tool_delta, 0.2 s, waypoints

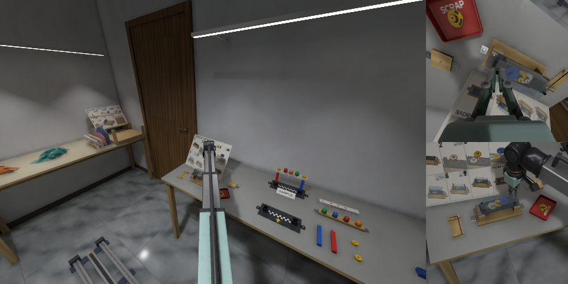R -28 662 928, 0 100 0, -100 0 7, 5. Camera 771, 0 40 92, 100 0 0

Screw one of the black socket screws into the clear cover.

R500500499500500553495
